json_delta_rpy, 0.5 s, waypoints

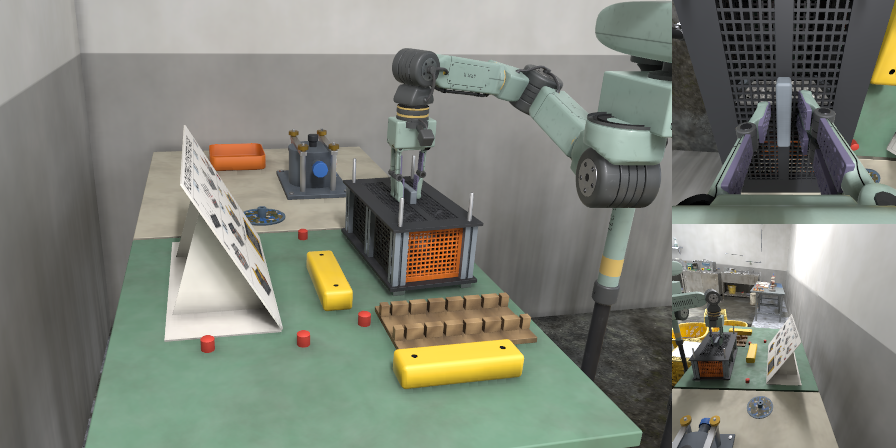R 556 -199 157, 0 -1 -100, 99 13 0, 30. Base. Camera 898 1010 549, -15 -92 -35, -99 15 2

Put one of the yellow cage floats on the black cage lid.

{"arm": {"position": {"x": 0.6, "y": 0.2, "z": 14.7}, "rotation": {"roll": -0.2, "pitch": 0.1, "yaw": 0.0}, "grip": 0.28}, "base": {"forward": 0.0, "left": -0.3, "turn_left": 0.0}}
